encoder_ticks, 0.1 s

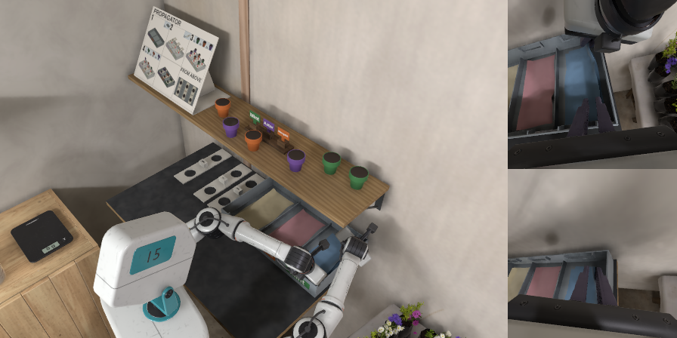R joints 103 15 -96 42 -69 56 25, 755 -66 941, 52 45 -73, 12 -88 -45, 17. L joints 115 -14 -98 56 -94 91 74, 569 -85 942, 50 17 -85, 14 -98 -12, 17. Torso joints 194. Base. Camera -77 -660 2153, 43 61 -66, 82 -57 -1
3221,2214,956,2523,1267,2681,2337,17,3359,1884,931,2687,984,3083,2895,17,194,0,0,2048

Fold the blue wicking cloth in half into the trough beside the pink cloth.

3234,2229,955,2549,1266,2688,2352,17,3371,1900,947,2702,993,3083,2902,17,194,0,0,2048
